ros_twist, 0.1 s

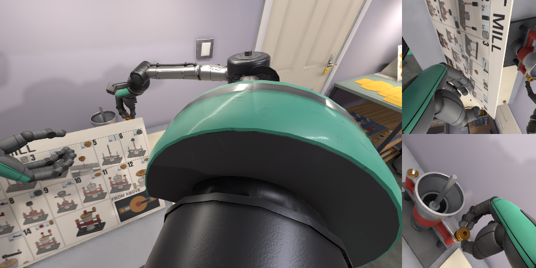R 482 -589 163, 3 0 -100, 94 -33 3, 18, tips 10 28 124, 29 59 126, 12 63 125, -10 42 62, -22 40 56. L 419 -286 283, -27 -95 -17, 1 -18 98, 30, tips 15 -24 124, 21 -69 126, 4 -69 125, -12 -70 122, -28 -72 109. Base. Head -73 38. Camera 44 -83 565, 20 -76 -62, -96 -29 4

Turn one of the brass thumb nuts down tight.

right_twist: {linear: {x: 0.000, y: 0.000, z: 0.000}, angular: {x: 0.00, y: 0.00, z: 0.00}}
right_gripper: {position: 0.004}
right_thumb: {thumb_x: 0.012, thumb_y: -0.001, thumb_z: -0.007}
right_index: {index_x: -0.016, index_y: 0.004, index_z: -0.006}
right_middle: {middle_x: -0.018, middle_y: -0.008, middle_z: 0.000}
right_ring: {ring_x: 0.000, ring_y: 0.000, ring_z: 0.000}
right_little: {little_x: 0.000, little_y: 0.000, little_z: 0.000}
left_twist: {linear: {x: 0.000, y: 0.000, z: 0.000}, angular: {x: 0.00, y: 0.00, z: 0.00}}
left_gripper: {position: 0.030}
left_thumb: {thumb_x: 0.000, thumb_y: 0.000, thumb_z: 0.000}
left_index: {index_x: 0.000, index_y: 0.000, index_z: 0.000}
left_middle: {middle_x: 0.000, middle_y: 0.000, middle_z: 0.000}
left_ring: {ring_x: 0.000, ring_y: 0.000, ring_z: 0.000}
left_little: {little_x: 0.000, little_y: 0.000, little_z: 0.000}
cmd_vel: {linear: {x: 0.000, y: 0.000}, angular: {z: 0.00}}
head: {pan: 0.00, tilt: 0.00}
